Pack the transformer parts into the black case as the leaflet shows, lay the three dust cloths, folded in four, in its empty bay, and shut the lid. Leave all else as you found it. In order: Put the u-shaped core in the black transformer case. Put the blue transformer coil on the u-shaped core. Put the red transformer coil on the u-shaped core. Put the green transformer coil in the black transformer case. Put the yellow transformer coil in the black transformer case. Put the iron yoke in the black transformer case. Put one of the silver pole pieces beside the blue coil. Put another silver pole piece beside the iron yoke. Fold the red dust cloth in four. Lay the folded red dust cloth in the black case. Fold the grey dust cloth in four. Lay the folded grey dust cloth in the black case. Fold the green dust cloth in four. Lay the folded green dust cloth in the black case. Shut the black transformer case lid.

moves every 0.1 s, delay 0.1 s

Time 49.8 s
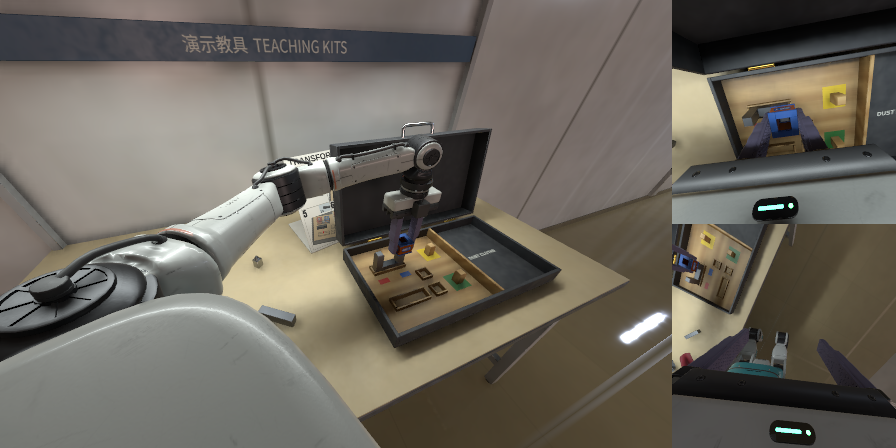C535 R584517266500600500566500425128e570472195 L544605366500600500594500535044e473548345 E549536

L500504500
L500505500
L500505500
L500504500
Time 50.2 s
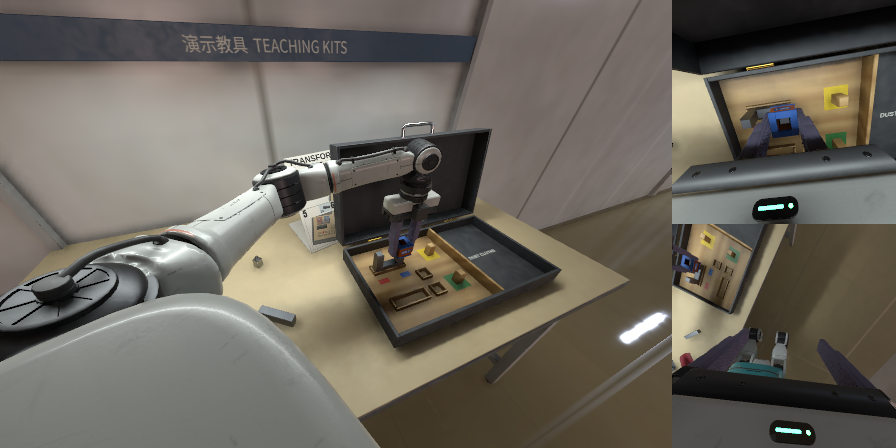C535 R584517266500600500566500425128e570472195 L544607366500600500594500535044e472549345 E549536

L500504500
L500504500
L500504500
L500505500
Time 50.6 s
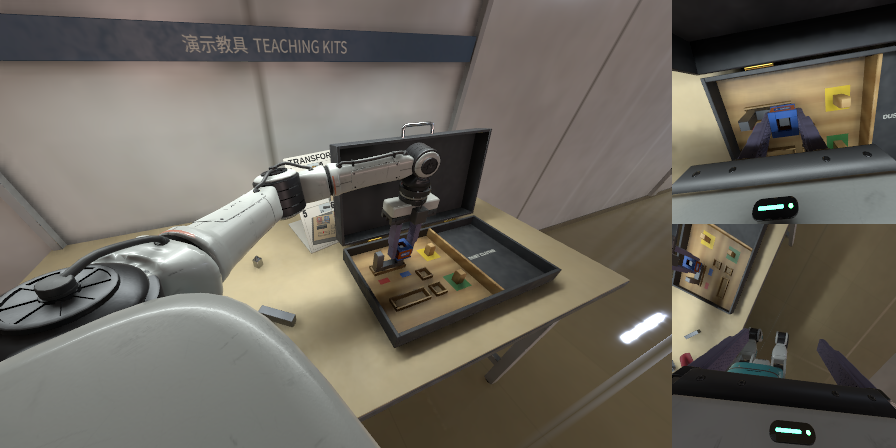C535 R584517266500600500566500425128e570472195 L544609366500600500594500535044e472550345 E549536

L500505500
L500504500
L500504500
L500504500
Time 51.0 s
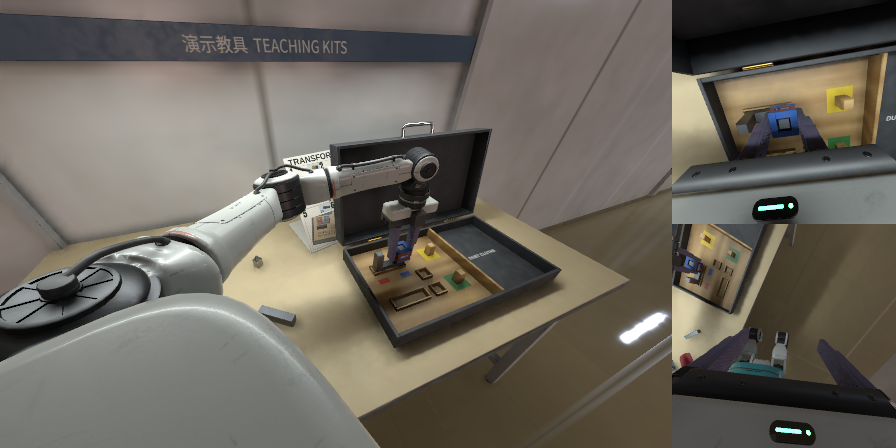C535 R584517266500600500566500425128e570472195 L544611366500600500594500535044e472551345 E549536

L500504500
L500504499
L500505499
L500505500
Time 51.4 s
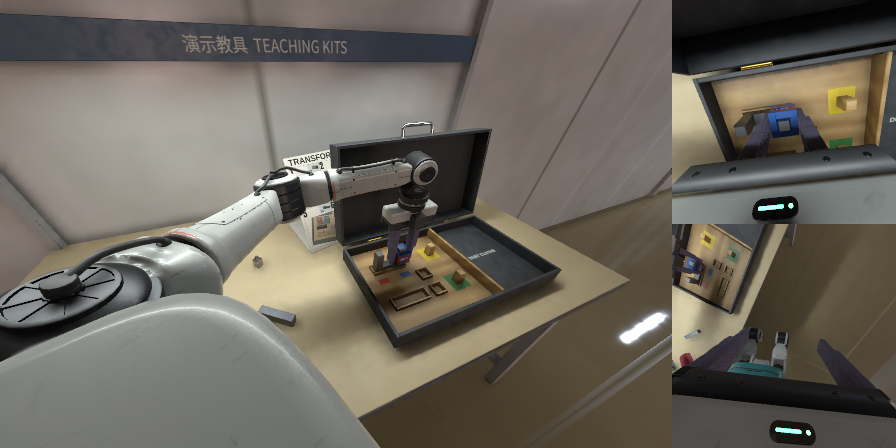C535 R584517266500600500566500425128e570472195 L544613366500600500594500535044e472552345 E549536

L500504500
L500504500
hold
L500500500
hold
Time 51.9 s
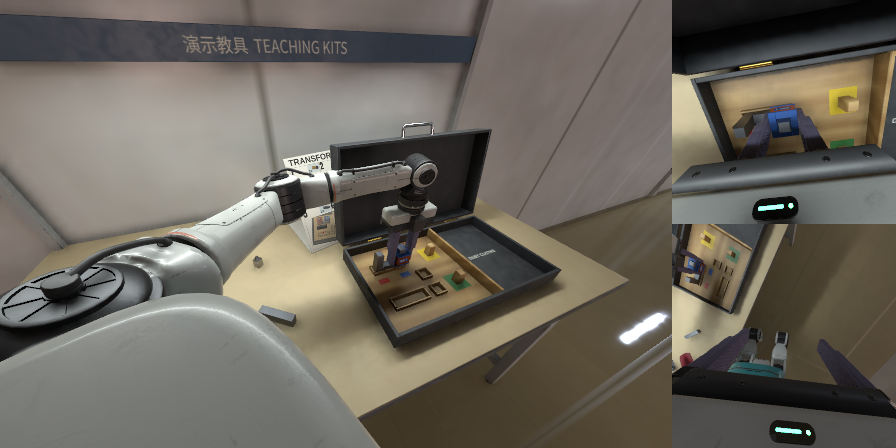C535 R584517266500600500566500425128e570472196 L544614366499600500594501535044e473552345 E549535

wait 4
L500500500500500500514
hold
hold
hold
